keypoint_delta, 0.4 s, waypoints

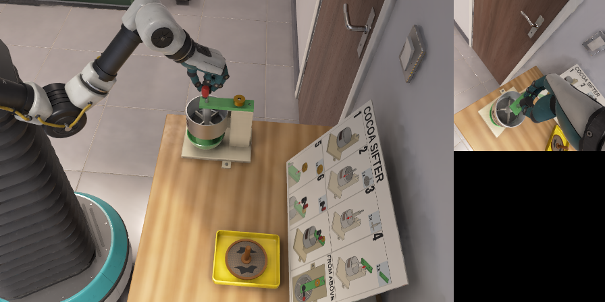R -21 701 736, 0 100 0, 95 0 32, 15, tips 15 32 124, 24 64 125, 6 62 125, -10 42 56, -22 42 51. Base. Camera 924, 3 79 61, 100 -4 0

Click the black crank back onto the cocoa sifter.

R495504498522501506493500497t502523491i498486496m499490495r500500500l500500500 B500500500
